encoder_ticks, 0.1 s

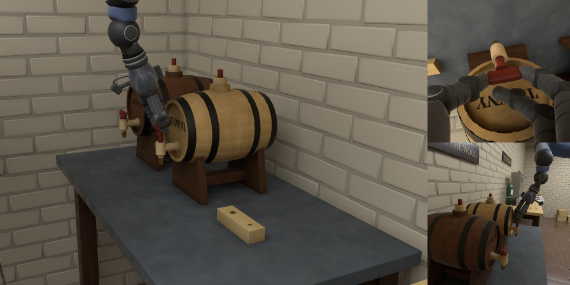R joints 101 -8 -109 112 -67 -21 111, 564 303 215, 35 20 -92, -16 98 15, 21, tips 0 -24 174, 15 37 180, -15 2 169. Torso joints 741. Camera 513 -1017 521, 14 96 -26, 99 -14 1
3192,1953,809,3318,1286,1804,3311,21,0,-24,174,15,37,180,-15,2,169,741

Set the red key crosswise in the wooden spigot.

3187,1953,806,3317,1289,1799,3308,6,0,2,163,15,-7,162,-15,1,169,741
